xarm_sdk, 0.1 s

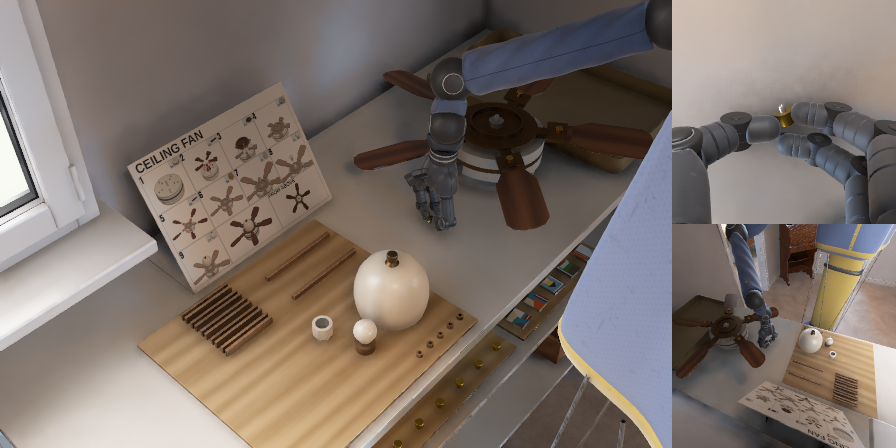R 770 -144 812, 5 2 -100, 97 -24 4, 2, tips 0 -15 159, 15 15 160, -15 5 158. Base. Camera -250 747 1996, 64 -39 -66, -55 -84 -3
arm.set_servo_cartesian([769.7, -144.0, 811.9, 177.8, -1.9, 75.9])
arm.set_gripper_position(11)
arm.move_thumb(0.0, -14.6, 158.5)
arm.move_index(15.2, 15.1, 160.3)
arm.move_middle(-15.2, 4.6, 158.1)
base.move(0.0, 0.0, 0.0)

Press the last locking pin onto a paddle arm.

arm.set_servo_cartesian([764.1, -144.8, 812.4, 179.5, -1.1, 75.8])
arm.set_gripper_position(0)
arm.move_thumb(0.0, -10.4, 156.2)
arm.move_index(15.2, 9.6, 157.2)
arm.move_middle(-15.2, 5.1, 157.8)
